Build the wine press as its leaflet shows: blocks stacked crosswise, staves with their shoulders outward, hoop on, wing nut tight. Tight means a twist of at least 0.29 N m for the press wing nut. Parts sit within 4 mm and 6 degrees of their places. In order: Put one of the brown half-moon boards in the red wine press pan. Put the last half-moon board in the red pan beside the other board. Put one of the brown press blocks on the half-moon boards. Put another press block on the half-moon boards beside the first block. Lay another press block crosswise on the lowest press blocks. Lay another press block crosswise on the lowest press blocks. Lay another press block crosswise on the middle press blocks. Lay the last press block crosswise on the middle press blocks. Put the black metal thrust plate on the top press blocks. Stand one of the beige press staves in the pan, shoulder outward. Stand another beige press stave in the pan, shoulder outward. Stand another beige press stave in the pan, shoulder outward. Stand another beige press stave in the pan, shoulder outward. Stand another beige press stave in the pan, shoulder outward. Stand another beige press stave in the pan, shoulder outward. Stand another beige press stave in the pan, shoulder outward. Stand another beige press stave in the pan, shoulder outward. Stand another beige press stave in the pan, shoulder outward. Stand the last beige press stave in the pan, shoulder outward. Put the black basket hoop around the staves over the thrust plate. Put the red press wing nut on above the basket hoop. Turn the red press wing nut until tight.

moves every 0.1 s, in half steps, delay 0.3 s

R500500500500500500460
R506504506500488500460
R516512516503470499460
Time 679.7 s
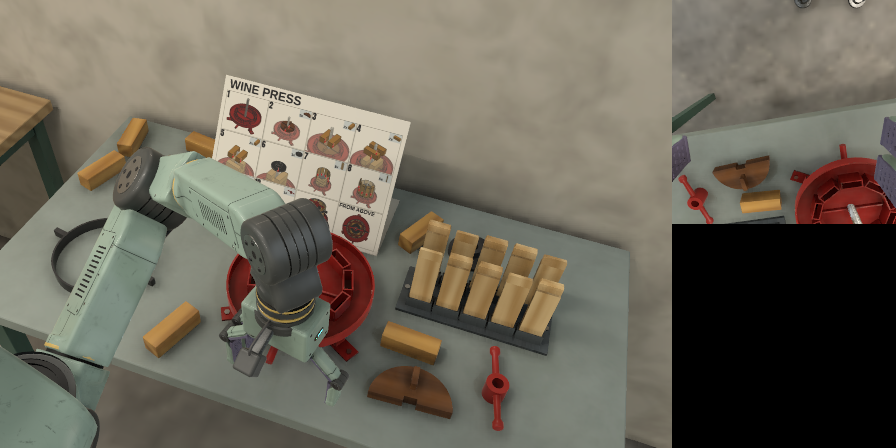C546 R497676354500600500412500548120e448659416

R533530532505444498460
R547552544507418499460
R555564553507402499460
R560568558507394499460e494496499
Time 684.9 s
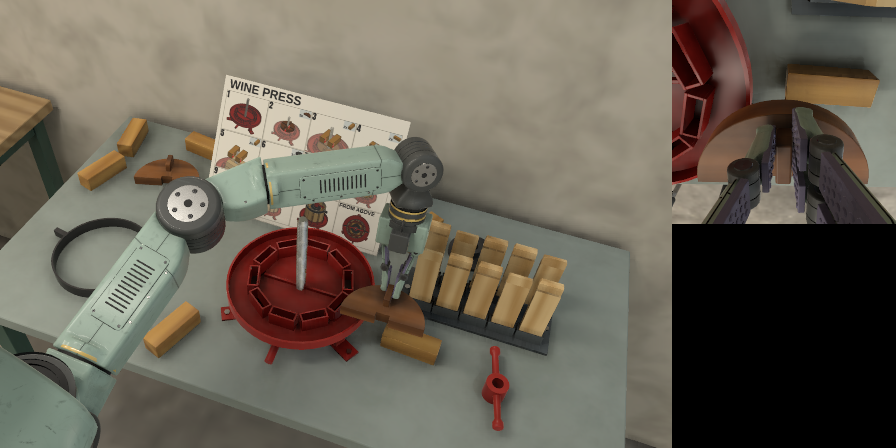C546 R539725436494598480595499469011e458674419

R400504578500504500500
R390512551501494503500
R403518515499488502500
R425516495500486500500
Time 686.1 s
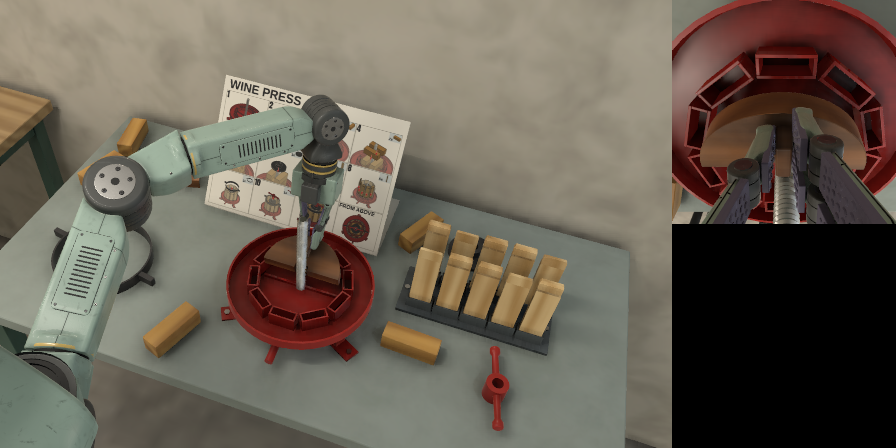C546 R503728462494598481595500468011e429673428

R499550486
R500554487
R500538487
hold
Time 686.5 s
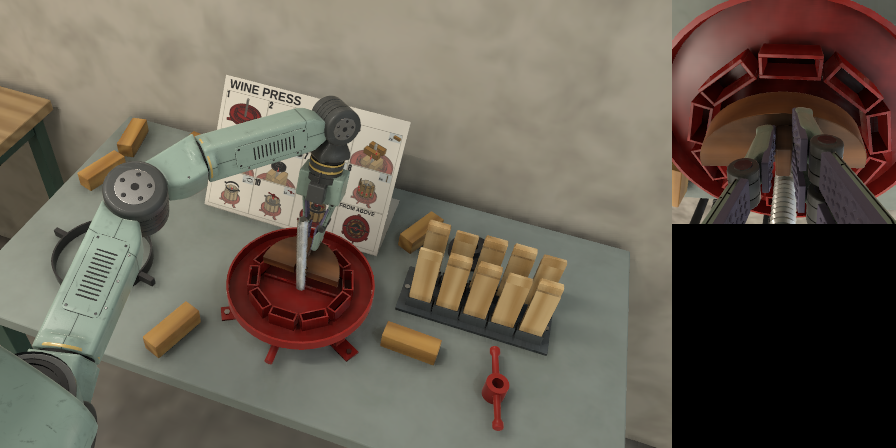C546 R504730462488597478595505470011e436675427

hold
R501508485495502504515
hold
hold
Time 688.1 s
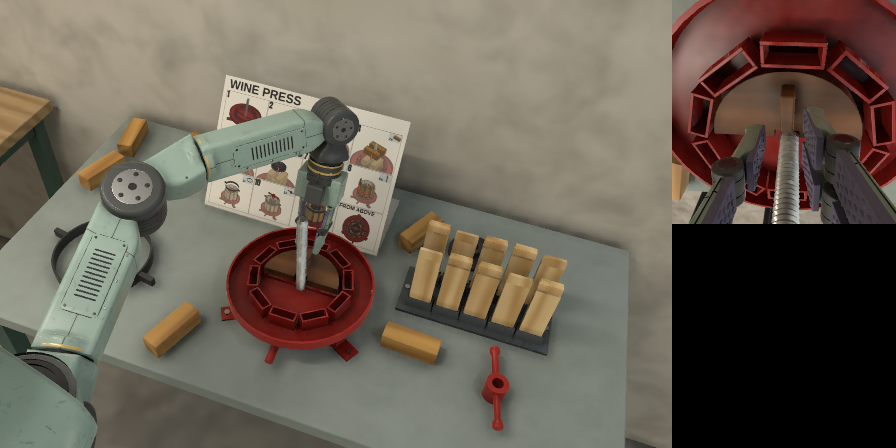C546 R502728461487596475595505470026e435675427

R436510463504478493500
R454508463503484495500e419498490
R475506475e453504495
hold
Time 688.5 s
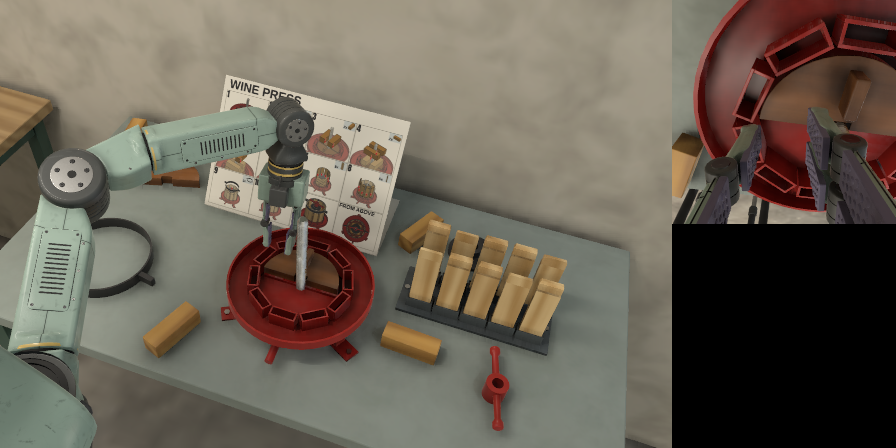C546 R486729458495598479599502483032e414670427

R501500498
hold
R500500500
B503504502
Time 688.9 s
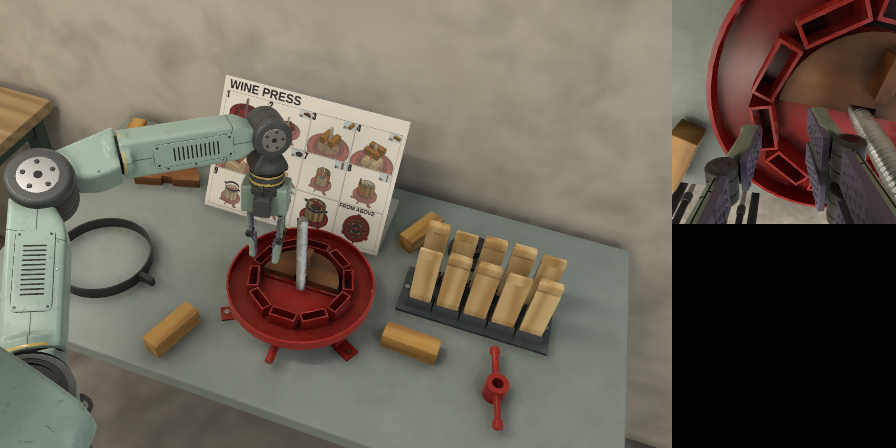C546 R482730454498598480599500488032e403669425

B509511504
B517519508
B523526510
B528532513
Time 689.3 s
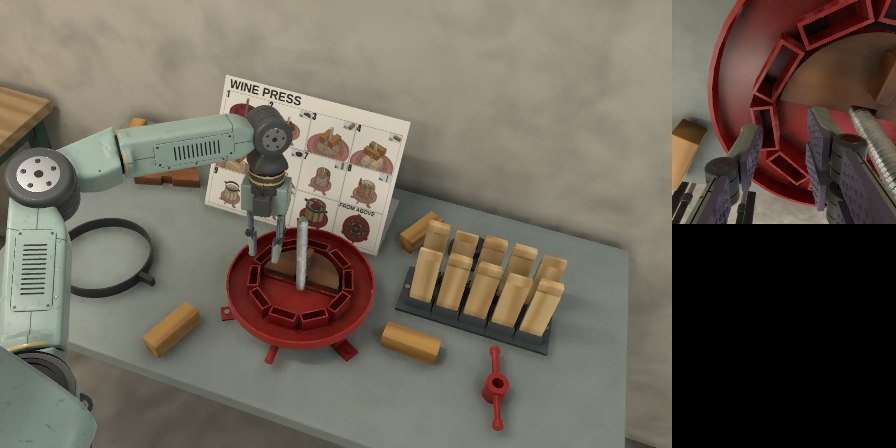C546 R481730455497598479599500488032e403669426

B531537515
B534540516
B535542516
B535541516
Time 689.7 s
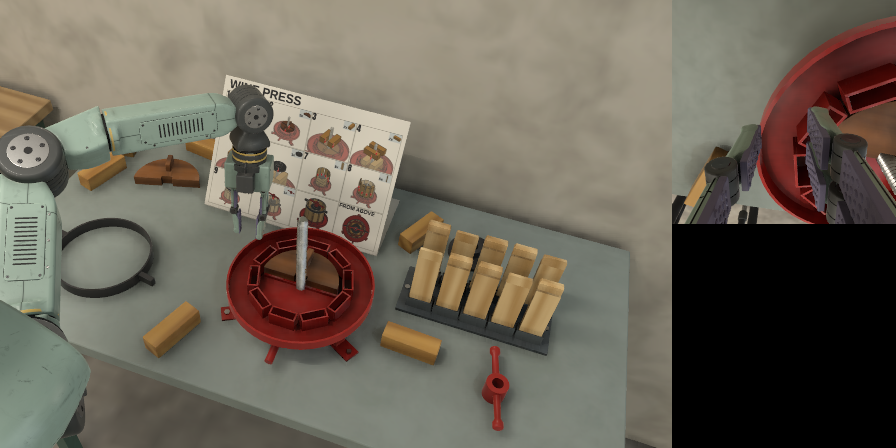C546 R471730472498598479600500491032e395669438

B533539516
B531537515
B526531513
B522526511
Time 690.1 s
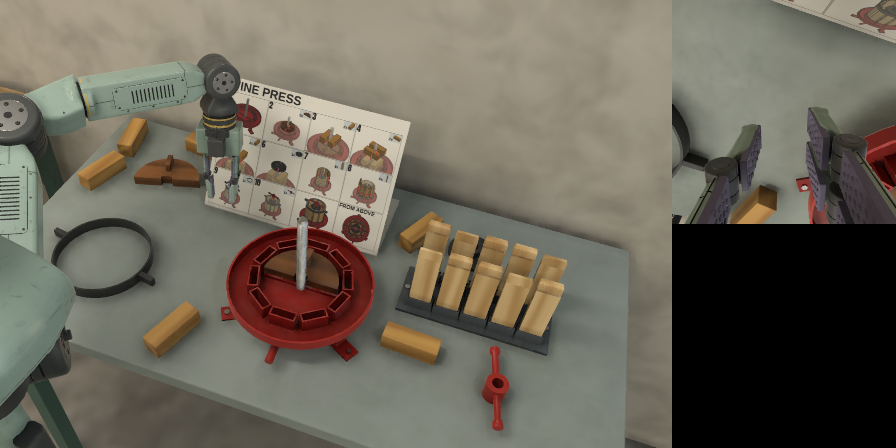C546 R454730496499598479600500496032e380669459

B516519508
B509511504
hold
hold
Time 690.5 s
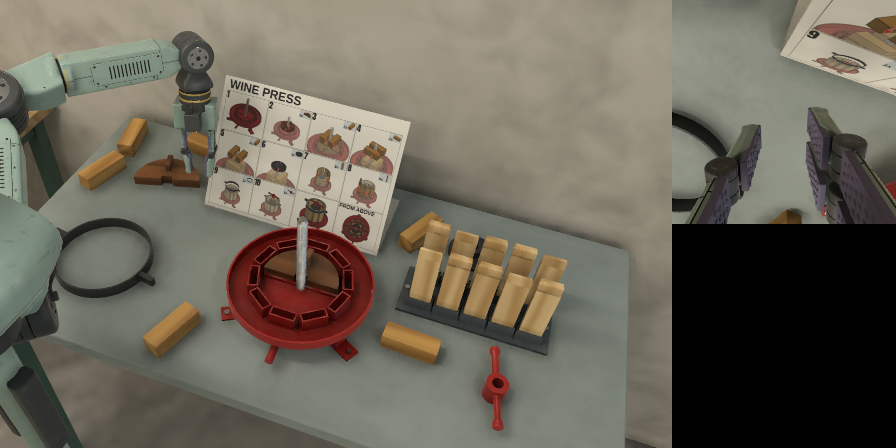C546 R441730514500598479600500500032e367669475

B500500500
B502502501
B503504502
B504504502
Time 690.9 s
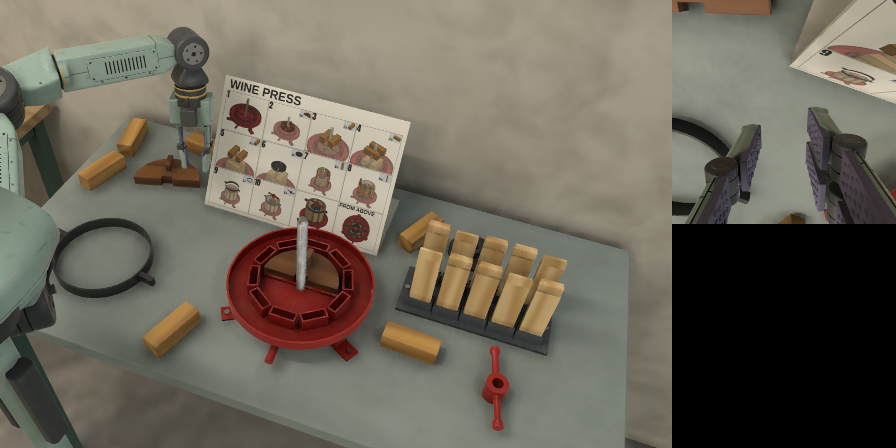C546 R440730516500598479600500500032e365669478

B504504502
B504505502
B505506502
B505506502
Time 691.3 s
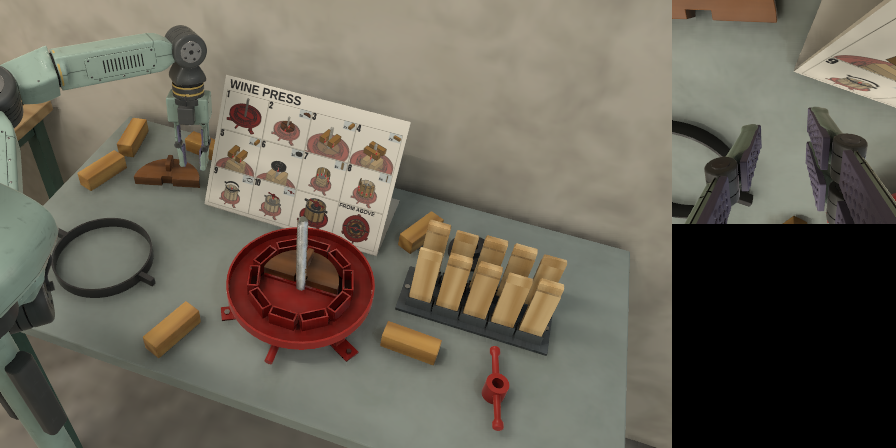C546 R438730518500598479600500501032e364669479

B506506502
B506507503
B507508503
B507508503
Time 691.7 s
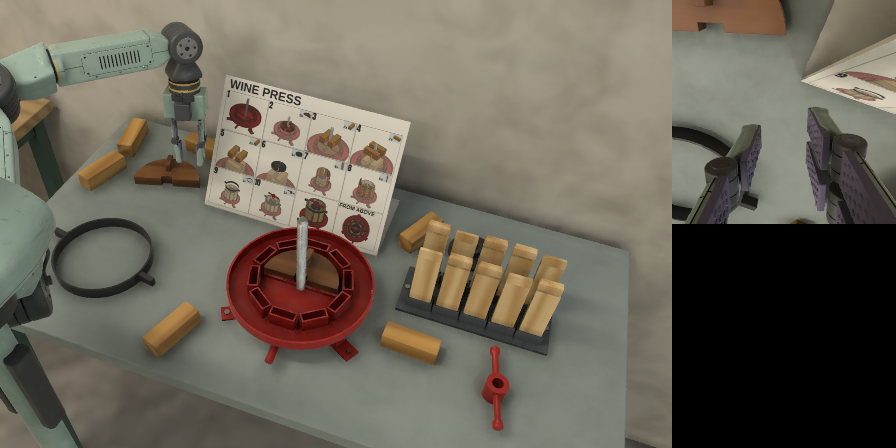C546 R435730521500598479600500501032e362669482

B507508503
B507508504
B507509504
B507509504
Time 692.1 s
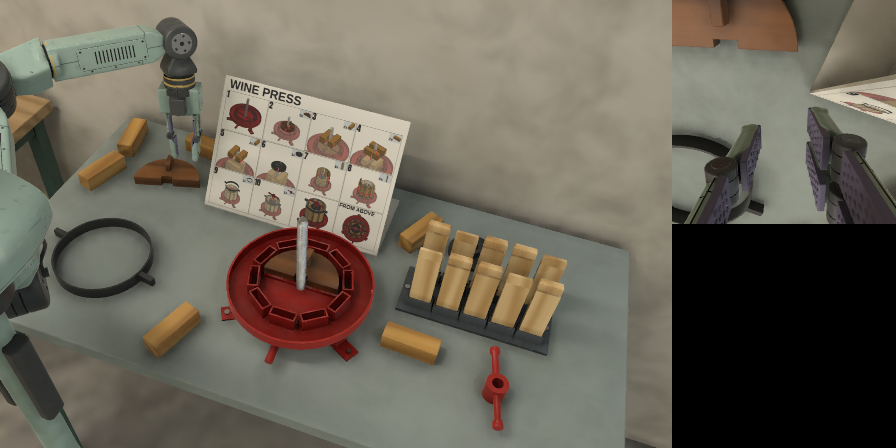C546 R432730525500598479600500502032e359669485

B507508503
B508508503
B508509503
B507509504
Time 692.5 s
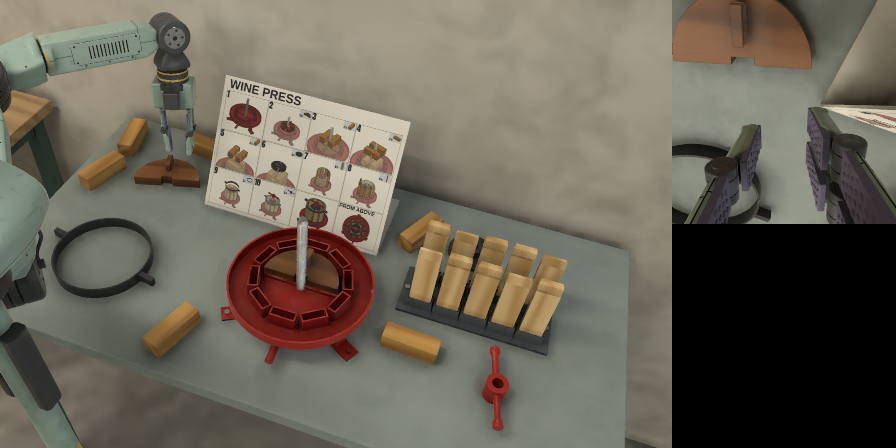C546 R428730530501598479600500503032e355669489

B507508504
B507507503
B507507503
B506507503
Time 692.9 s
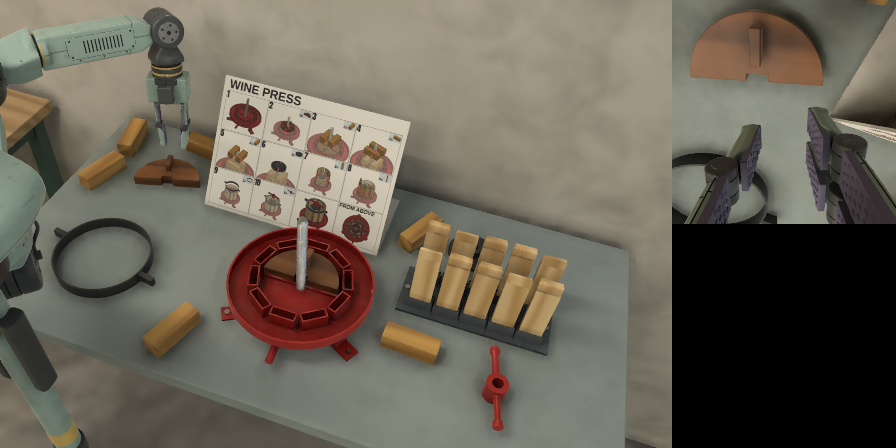C546 R424730535501598479600500504032e352669493

B505507503
B505507502
B505506502
B505505502
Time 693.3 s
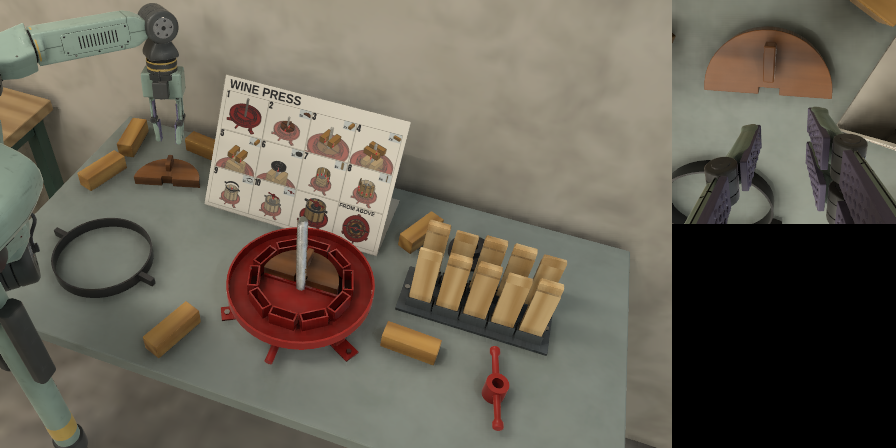C546 R421730539501598479600500505032e348669497

B504504502
B503503501
B502503501
hold
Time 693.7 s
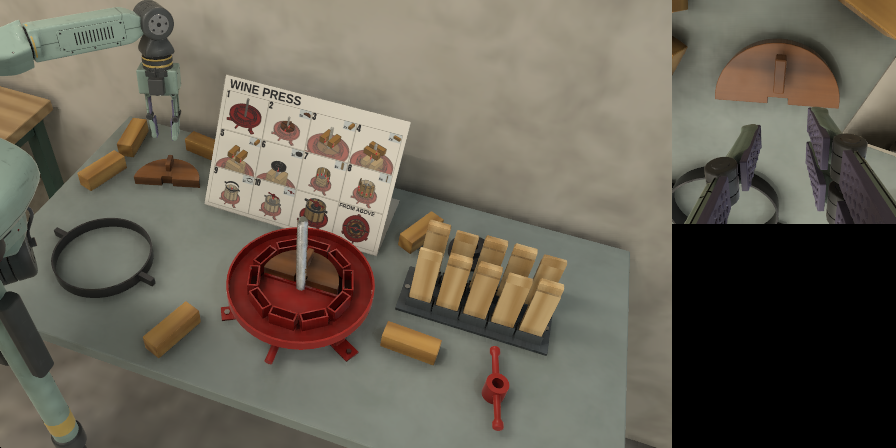C546 R418730542501598479600500506032e346669499

B501501501
hold
hold
hold
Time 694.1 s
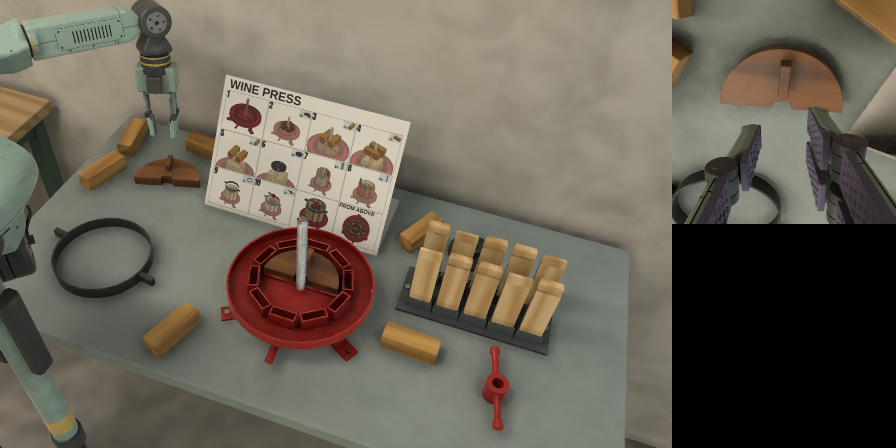C546 R417730543501598479600500506032e345669501

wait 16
R499516502500506500500
R499534506500510500500
R499546506500512500500
R500540504500510500500
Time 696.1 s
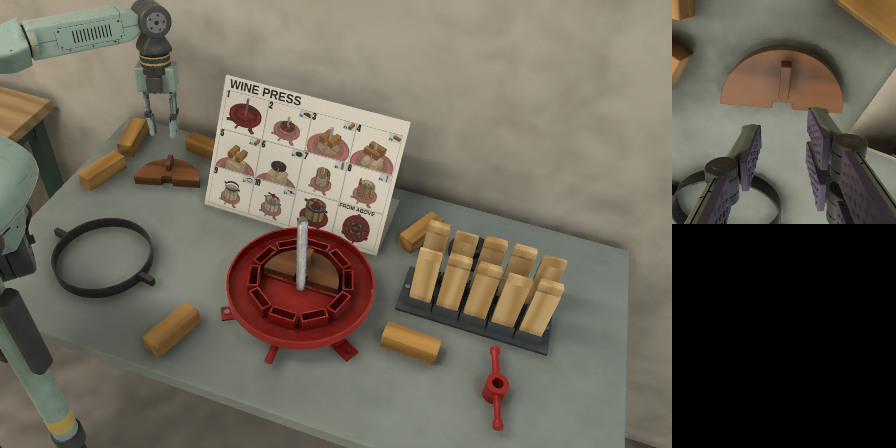C546 R417730543501598479600500506032e345669501

R499524502
hold
R498500499
hold
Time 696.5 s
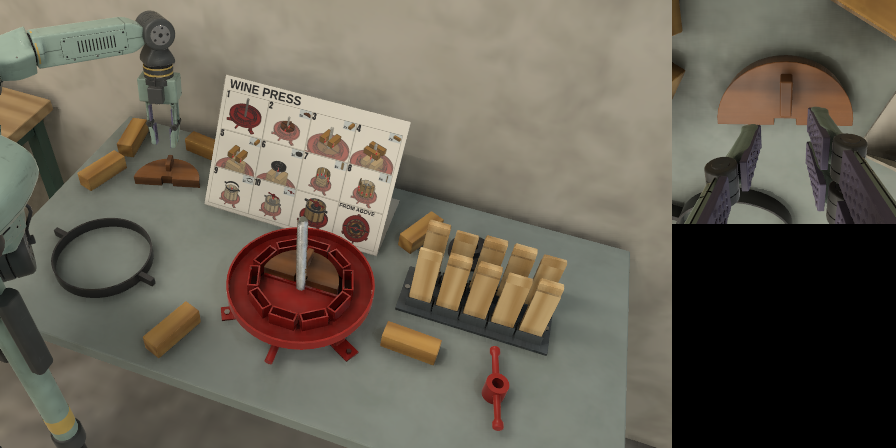C546 R417738544499598479600500498032e345673503

R500504500
R504530502
R503556504500502500500
R503568504
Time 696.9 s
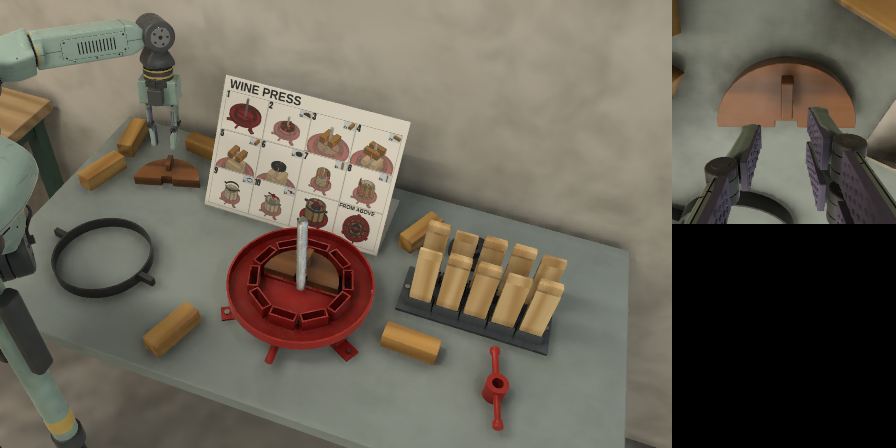C546 R416739544499598479600500498032e345674503

R502560501
R500540500
R500522500500500500468
R500508500
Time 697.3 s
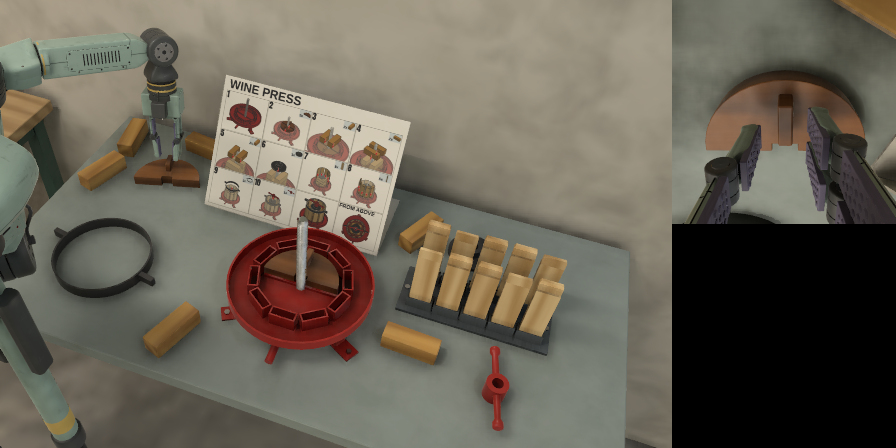C546 R417749545499598479600500497032e345678504

hold
hold
hold
hold
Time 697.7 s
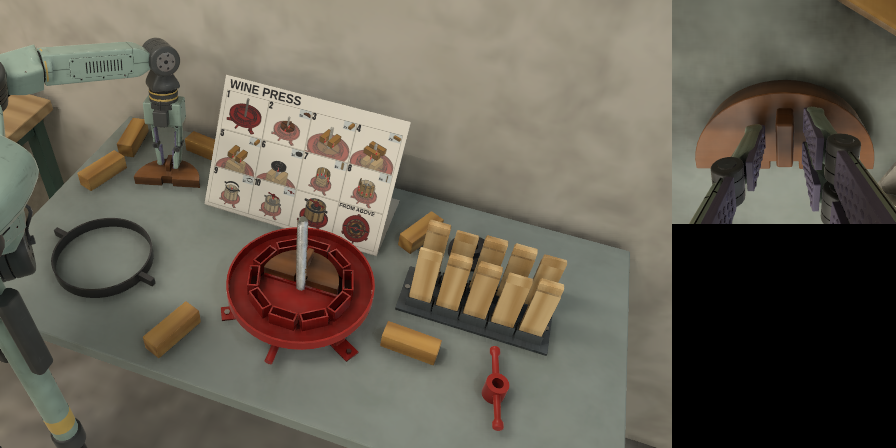C546 R417753545499598479600500497023e345681505

hold
hold
hold
hold
